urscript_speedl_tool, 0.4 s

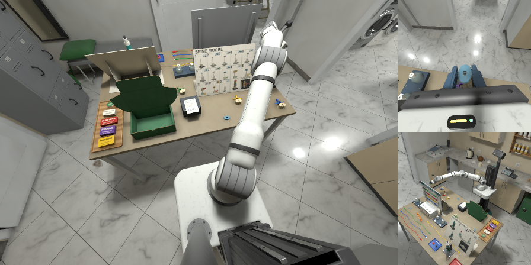R 515 456 873, 70 60 38, 47 1 -88, 31. Base. Head -13 59. Camera 717, 0 86 51, 100 0 0

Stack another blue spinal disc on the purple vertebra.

speedl(in_tool([-0.106, 0.002, 0.082, 0.00, 0.00, 0.00]), a=5)
rq_move(254)
set_base([0.000, 0.000, 0.000])
set_head([0.00, 0.00])
